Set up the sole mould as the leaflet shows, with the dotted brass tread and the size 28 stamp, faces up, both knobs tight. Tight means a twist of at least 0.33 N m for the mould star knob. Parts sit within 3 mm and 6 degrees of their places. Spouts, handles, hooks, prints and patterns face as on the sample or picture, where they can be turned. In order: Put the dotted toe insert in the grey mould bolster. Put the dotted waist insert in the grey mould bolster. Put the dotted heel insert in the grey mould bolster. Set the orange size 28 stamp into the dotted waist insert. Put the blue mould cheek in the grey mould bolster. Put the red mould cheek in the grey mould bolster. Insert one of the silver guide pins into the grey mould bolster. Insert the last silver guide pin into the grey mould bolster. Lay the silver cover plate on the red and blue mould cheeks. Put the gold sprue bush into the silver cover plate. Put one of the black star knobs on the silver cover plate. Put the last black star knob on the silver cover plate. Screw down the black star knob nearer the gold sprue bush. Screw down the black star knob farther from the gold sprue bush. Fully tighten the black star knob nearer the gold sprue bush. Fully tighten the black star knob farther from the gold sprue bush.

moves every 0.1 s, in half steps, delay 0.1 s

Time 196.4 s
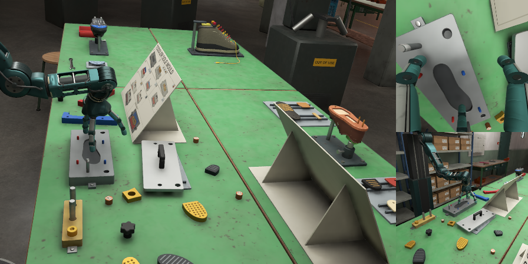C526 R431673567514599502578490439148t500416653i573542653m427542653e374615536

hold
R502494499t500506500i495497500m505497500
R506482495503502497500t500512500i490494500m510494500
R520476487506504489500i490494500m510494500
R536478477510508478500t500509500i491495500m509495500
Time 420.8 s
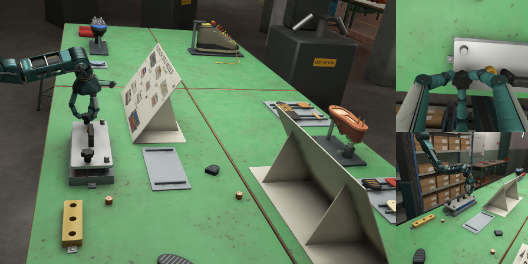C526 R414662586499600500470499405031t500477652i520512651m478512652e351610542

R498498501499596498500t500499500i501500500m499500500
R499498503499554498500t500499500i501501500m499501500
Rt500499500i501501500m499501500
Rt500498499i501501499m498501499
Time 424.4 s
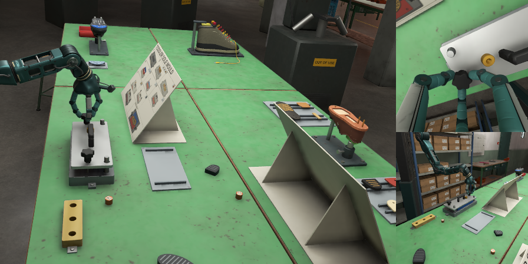C526 R414662586499600500431500428034t500475652i522512653m477513653e346613542

R499500503499510498500t500499500i501501499m498501499
Rt500497499i502501499m497502499
Rt500493500i505503499m495503500
Ri506503500
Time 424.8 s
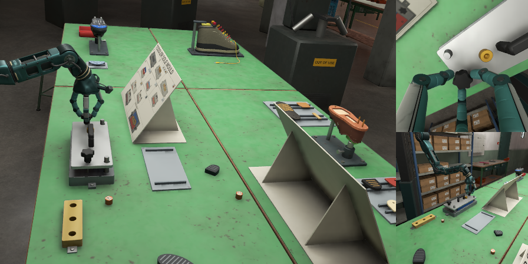C526 R414662587500600500425500434039t500473652i524514652m475514652e344614543

Ri504502500
R499500498500470500500
R499500498498426501500
R502500499498398501500
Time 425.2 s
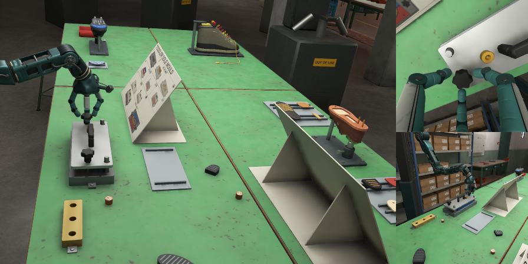C526 R414662586500600500436500423049t500467652i529517652m472516652e344614542

R502500499501388502500
R502500499503388501500
R503498501502388499500
R503498501500386500500
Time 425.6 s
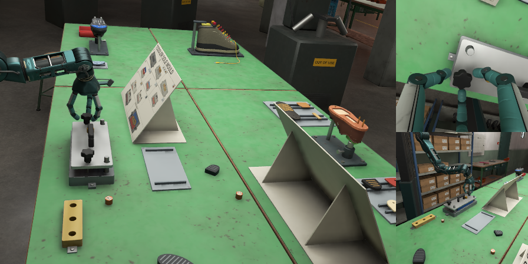C526 R414663586500600500512500401049t500467652i529517652m472516652e354608542

R501500502500386500500t500501500i501500501
R501500502501392502500t500505500i497498501m504498500
R500500500500400500500
R500498500500418500500t500505500i495497500m504498500
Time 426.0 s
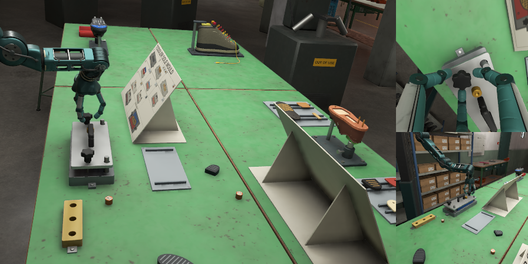C526 R414662587500600500580500440046t500470652i528516653m473516652e367595548

R498500501500452500500t500505500i495497500m504498500
Rt500505500i495497500m504498500
Rt500500499i495497500m504498500
Rt500499500i495497500m499500500
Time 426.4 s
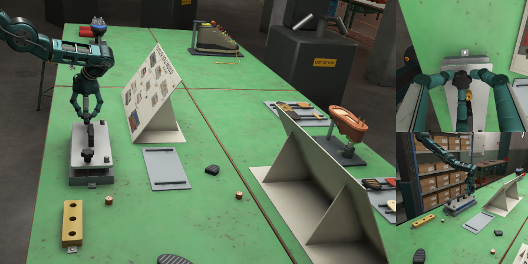C526 R414662587501600500594499467036t500474653i522513653m476514653e373585553

Rt500503499i497498499m503498499
R500502500498512501500t500512496i487492493m513492494
R500502500498546501500t500518493i480488489m521488490
R499500498500578500500
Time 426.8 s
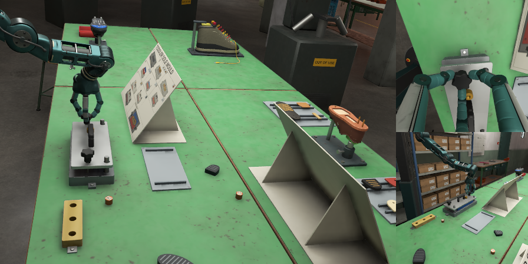C526 R414662587500600499592499460033t500475652i520512652m477513652e373586553

R499498498502598499500t500517493i480489489m521488489
R499500498502608499500t500519492i478487487m523487488
R497500499502614499500t500521490i475486485m525486485
R497498499500614500500t500522490i474485484m526485485
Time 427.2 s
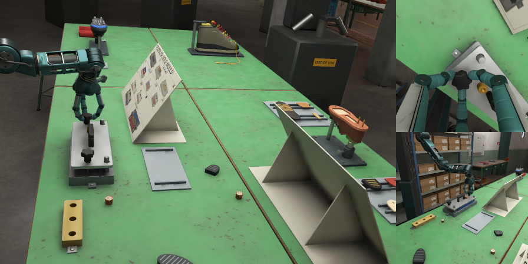C526 R414663587500600499542499409032t500476652i520512652m478513652e362601546

R497498499500614500500
R497498499500614500500t500519492i477487487m523487488
R496498500499614498500t500508497i490494496m510494496
R496498502499610498500t500499500i501500500m499500500
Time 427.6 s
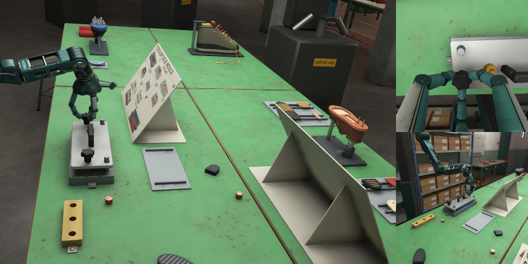C526 R414663586499600500460499408031t500476652i520512652m478513652e350611542

R498498501501576497500t500499500
R499498503t500498500i501501500m499501500
R499500503499506498500t500498500i501501500m498501500
Rt500496500i503502500m496502500
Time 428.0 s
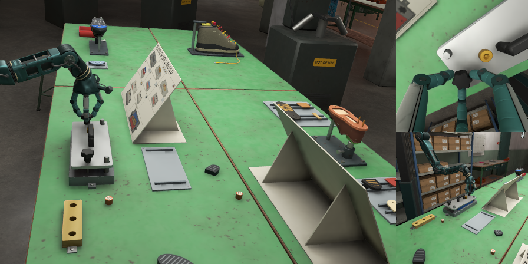C526 R414662587500600500425500434037t500473653i523513653m477513652e344614542

R500500500t500494500i506504499m495503500
Ri507504499
Ri504502500
R499500498500484500500
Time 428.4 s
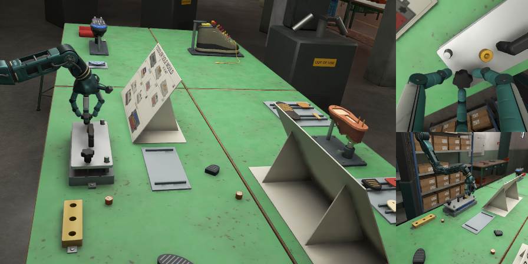C526 R414662587500600500425500434049t500467653i529517652m472516652e344614543

R499500498498442501500
R502500499498404501500
R503500501500390500500
R502500499503388501500
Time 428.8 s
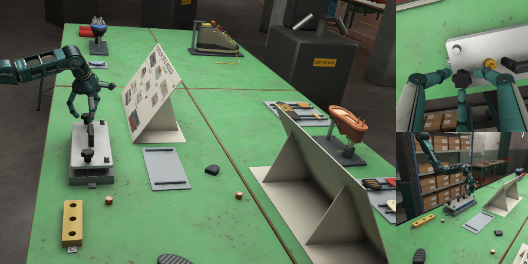C526 R414662586500600499474499403050t500467653i529517653m471516652e350611542

R502500499501388502500i499500500
R503498501500388500500
R501498502500390500500
R501500502500392500500t500505500i496498500m504498500
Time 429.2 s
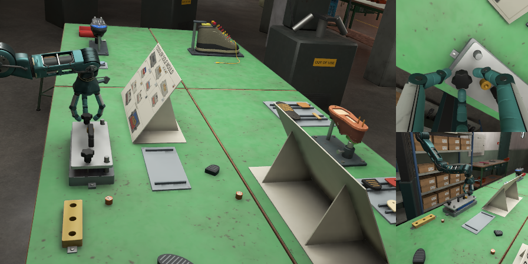C526 R414662586500600499545499411049t500467653i529517653m471516652e359604544

R501500502501396502500i495497500
R500500500501408502500t500505500m504497500
R497498499500442500500t500505500i495497500m504497500
R497500499500478500500t500501500i495497500m504497500
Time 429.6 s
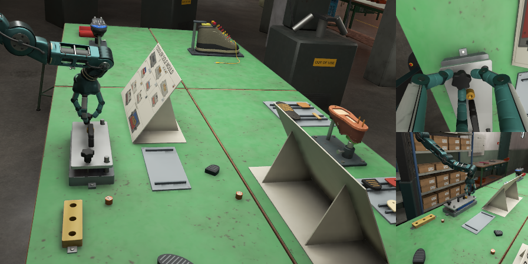C526 R414662586500600500592500461040t500472653i524514653m475514652e372588552

Rt500499500i495497500m504497500
Rt500501500i499499500m501500500
Rt500509497i490494495m510494496
R498502501500508500500t500516494i482490490m517490491
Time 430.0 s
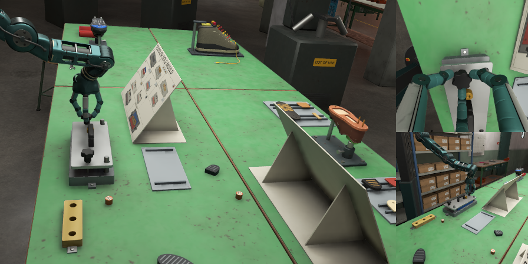C526 R414662586500600500594500465036t500473653i522513653m477513653e373585553

R500502500500540500500t500515494i481489490m518489491
R500500500500576500500t500515494i481489490m519489490
R500500500500598500500t500516493i479488489m521488489
R500500500500608500500t500518492i477487487m523487487
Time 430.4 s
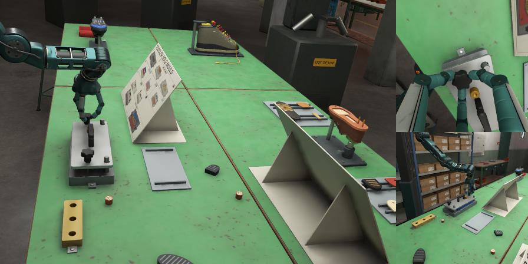C526 R414663586500600499574499433032t500475652i521512652m478512652e369593550

R500500500502612499500t500521491i474485485m526485485
R498500501502612499500t500521490
R498498501500612500500
R498498501500612500500t500519492i476487487m524487487
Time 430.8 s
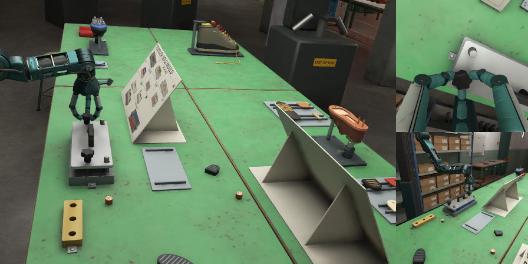C526 R414663586500600500502500400032t500476652i521512652m479512652e356607543

R498500501499610498500t500509497i489494495m511494495
R498498501499608498500t500499500i500500501m500500501
R498498501500580500500t500499500i501500500m499501500
R499500503500536500500t500499500i501501500m499501500
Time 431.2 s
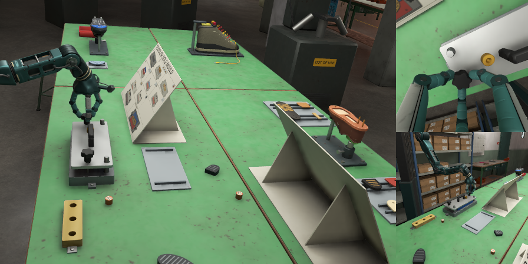C526 R414662586500600500430500428035t500474652i522513653m478513653e345613542

Rt500498499i501501499m498501499
R500500500t500496499i502501499m497502499
R500500500500500500500t500494500i505503499m495503500
Ri506503499
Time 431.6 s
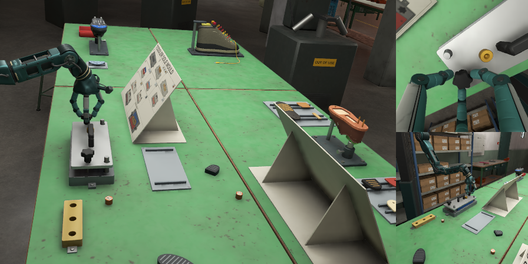C526 R414662587500600500425500434040t500471652i524514652m475514652e344614543

Rt500497501i504502500
R499500498500486500500
R499500498498446501500
R499500498498408501500
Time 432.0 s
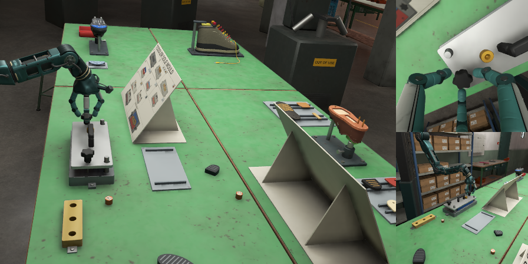C526 R414663587500600500431500428049t500467653i529517652m472516652e344614542

R502500499500390500500
R502500499502388499500
R503500501500388500500
R501500502500388500500
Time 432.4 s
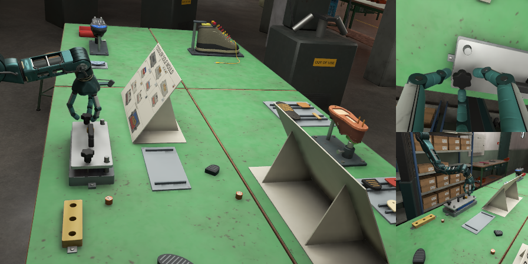C526 R414663586500600499503499400049t500467653i529517652m472516652e352609542

R503498501501388502500
R502500499501390502500t500504500i497498500m503498500
R500498500500396500500t500505500i496498500m504498500
R498500501500406500500t500505500
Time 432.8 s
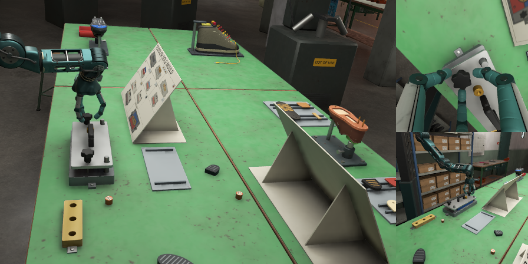C526 R414663586501600500581499441044t500470653i527516652m474515652e369593549

R498500501500440500500t500505500i496498500m504498500
R498500501500476500500t500505500i496498500m504498500
Rt500505500i496498500m504498500
Rt500500499i496498500m499500500
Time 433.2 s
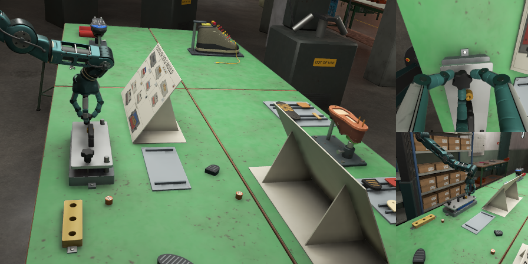C526 R414663587501600500594499465037t500474653i524514652m476514653e373586553

Rt500502499i499500500m501499499
R500500500500504500500t500509496i491495496m511494495
R500500500500534500500t500517494i483490492m519489491
R502500499500570500500t500517493i481489490m521488490
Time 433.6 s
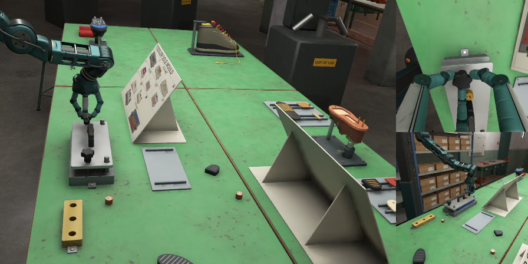C526 R414663587501600500592499461034t500475652i522513652m477513652e373586553

R502500499500594500500
R500500500500604500500t500518492i480489489m522487489
R500500500500610500500t500517493i482489491m520488490
R499500498500612500500t500519492i479488489m523487488
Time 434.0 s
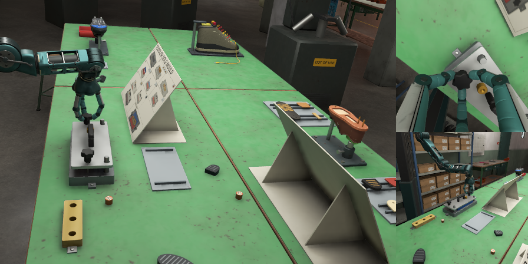C526 R414663587500600499546499411032t500476652i521512652m478513652e363600546

R499500498502612499500t500521490i477487487m525485486
R497500499500612500500t500522490i475486486m526485485
R497498499500612500500t500511496i487492494m514492494
R497498499500612500500t500499500i500500501m500500501
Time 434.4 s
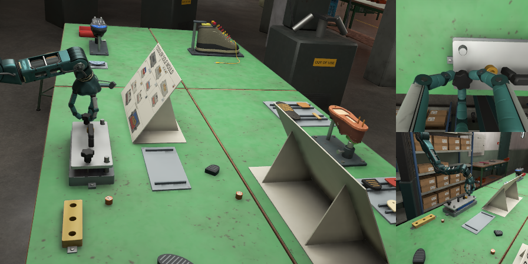C526 R414663586499600500465499406032t500476652i521512652m478512652e350611542

R498498501499586498500i501500500m499501500
R498500501499542498500t500498500i501501500m499501500
Ri501501499m499501499
Rt500498499i502501499m498501499
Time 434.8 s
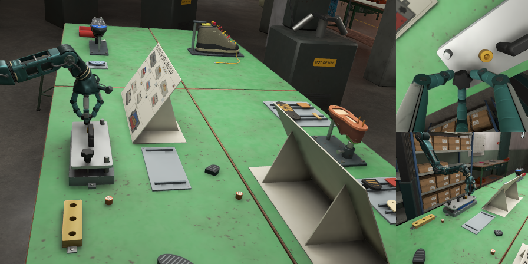C526 R414663586500600500425500434037t500474653i523514652m476514653e344614542

R500500500t500494500i505503500m495503500
Rt500494500i506503500
Ri504502500
R500500500500488500500
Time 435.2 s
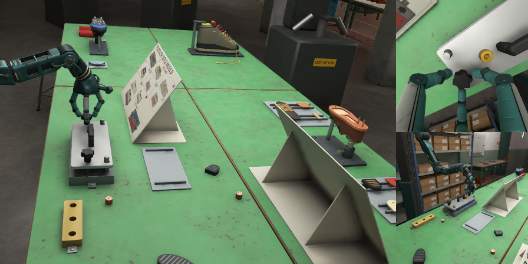C526 R414663587500600500425500434047t500468652i528516652m472516652e344614543

R499500498500446500500
R499500498500408500500
R500500500500392500500i500500501
R503500501500390500500
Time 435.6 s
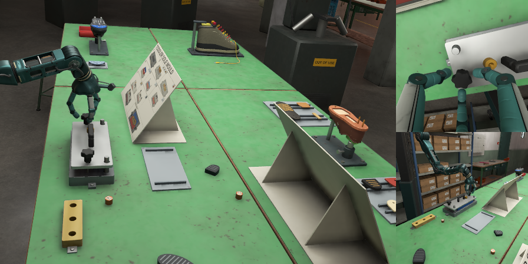C526 R414663586500600499472499404049t500467652i529517652m472516652e349611542

R503500501500390500500
R503500501500390500500
R502500499500388500500
R500498500501390502500t500504500i496498500m503498500
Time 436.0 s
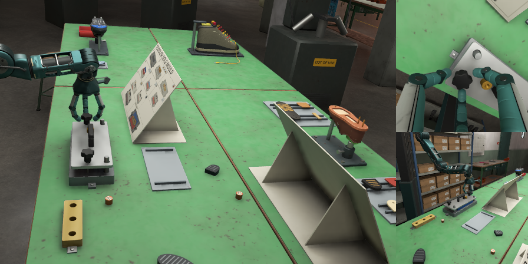C526 R414663586501600499541499409049t500467652i529517653m472516652e359605544

R501498502501394502500t500505500i495497500m504498500
R501500502500406500500t500505500i495497500
R498500501500442500500t500505500i495497500m504498500
R497500499498478501500t500501500i495497500m504498500
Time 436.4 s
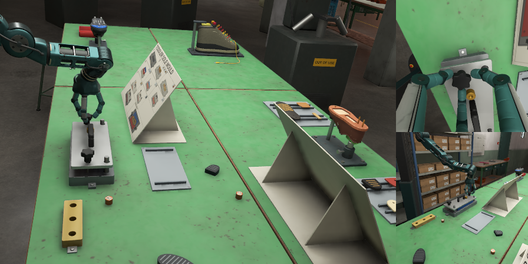C526 R414663587500600500591500459040t500472653i524514653m475515652e371589551

Rt500499500i495497500m504498500
R500500500500500500500t500502499i498499499m501499499
Rt500511496i488493494m511494495
R500502500500506500500t500517493i480489489m519489490
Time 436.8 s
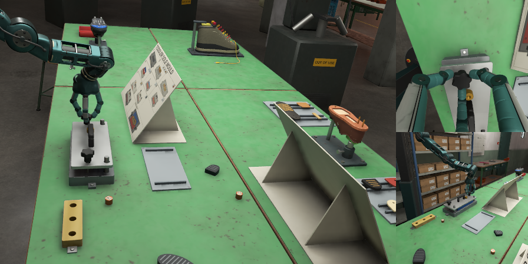C526 R414663587500600500593500463036t500474652i522513653m477513652e373585553

R500500500500540500500t500514495i483490491m517490492
R500500500500576500500t500515494i481489490m519489491
R499498498500598500500t500516494i480489490
R499498498500606500500t500517493i479488488m521488489
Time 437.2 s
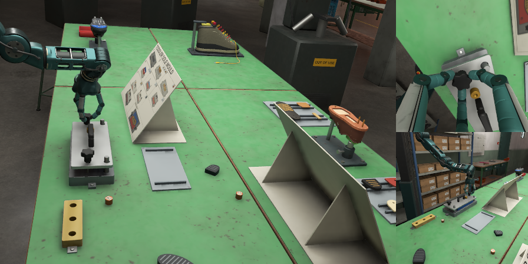C526 R414663587500600499573500432033t500475652i521512652m478513652e369593549

R497500499500610500500t500519491i476486486m524487487
R497500499499612498500t500521490i474485484m526485485
R497498499499610498500
R497498499502610499500t500519492i476487487m523487488
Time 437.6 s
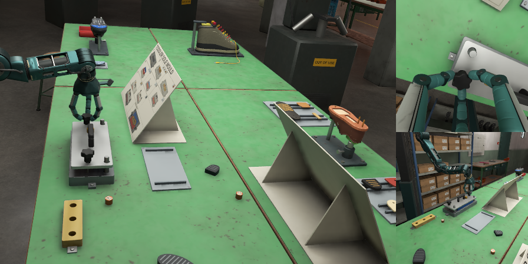C526 R414663586500600499501499400032t500475652i521512652m478513652e356607543

R498498501502612499500t500508497i489494495m511494495
R498498501499610498500t500499500i500500501m499500500
R498498501499578498500t500499500i501500500
R499498503499534498500t500499500i501501500m499501500
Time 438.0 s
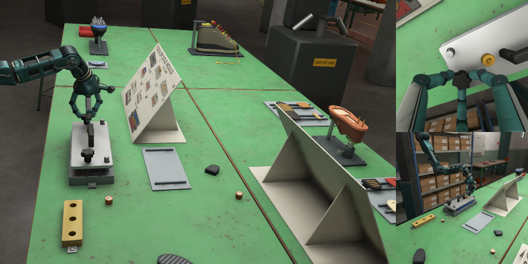C526 R414663586499600500430500428035t500474652i522513653m477513652e345613542

Rt500498500i501501499m498501500
Rt500496500i502501499m497502500
Rt500495500i505503499m495503500
Rt500496500i506503499m497502500
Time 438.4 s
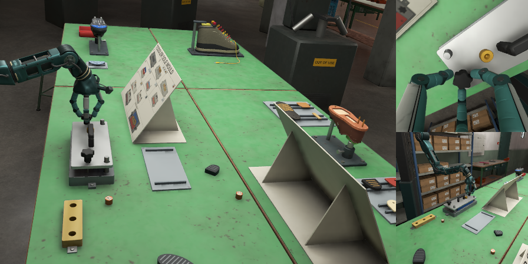C526 R414663587500600500425500434041t500471652i525514652m475515652e344614542

Ri504502500m498501500
R499500498500476500500
R499502498498434501500t500499500
R500500500498402501500
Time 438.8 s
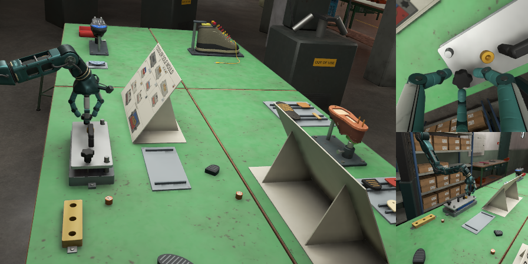C526 R414663586500600500434500425049t500468652i529517652m472516652e344614542

R502500499500392500500m499500500
R503500501502390499500
R503500501503388501500
R503498501501388502500
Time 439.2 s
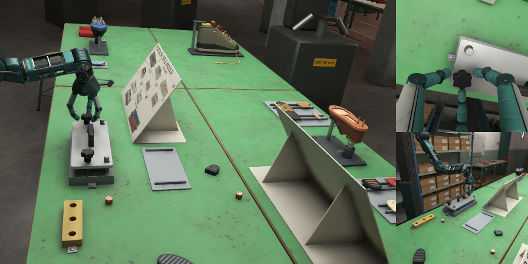C526 R414663586500600499518499402050t500467652i529517652m472516652e356606543

R502498499500390500500
R500500500500392500500t500504500i496498500m504498500
R501500502500398500500
R499498503500414500500t500504500i496498500
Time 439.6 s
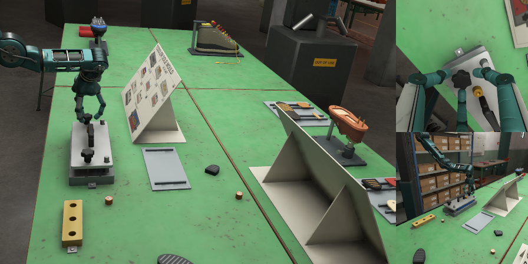C526 R414663586500600500577499437046t500469652i528516652m473516652e366596548

R498500501500452500500t500504500i496498500m504498500
Rt500504500i496498500m504498500
R499500498500498500500t500504500i496498500
Rt500499500i496498500m499500500
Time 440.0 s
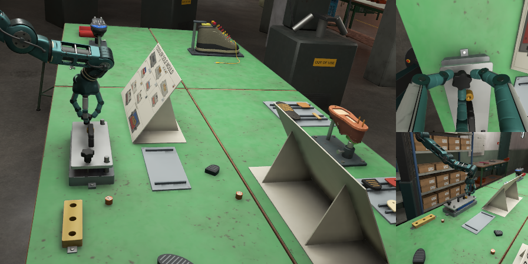C526 R414663587501600500593499463038t500473652i523514652m476514653e373586553

Rt500501499i498499499m502499499
R500502500500512500500t500510497i488493495m513493495
R500502500500548500500t500517493i481489490m520488490
R500500500500582500500t500516494
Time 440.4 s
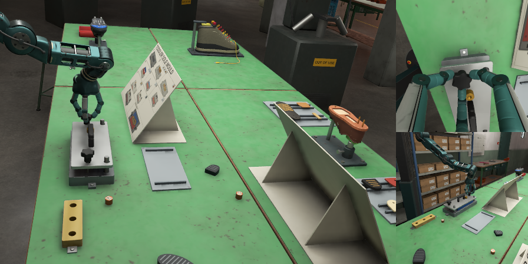C526 R414663587501600500590499456035t500474652i522513652m477513652e372587552

R500500500500600500500t500517493i480488489m521488489
R500500500500608500500t500515493i481489490m520489490
R499498498500610500500t500517492i479488488m522487488
R497498499502610499500t500519491i477487487m525486486
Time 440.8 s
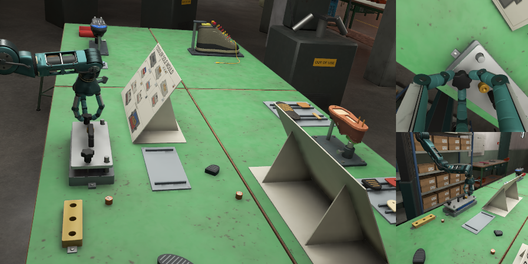C526 R414663586500600499537499407033t500475652i521512652m478513652e362602545

R498498501502610499500t500520490i475486485m526485485
R498498501500612500500t500516493i480488489m521488489
R498498501500610500500t500506498i492495497m508495497
R498498501499606498500t500499500i501500500m499500500
